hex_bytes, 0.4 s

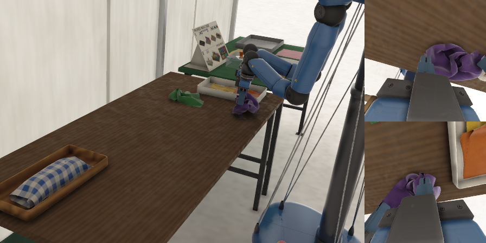R 361 737 2158, -9 99 4, 49 1 87, 2. L 343 736 1999, -9 100 4, 26 -1 97, 2. Base. Camera 1632, 3 40 92, 100 -7 0

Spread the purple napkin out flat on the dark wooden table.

6EC7CA69B8188CD722F4E87466F6A67ED8D88D0F15800800800
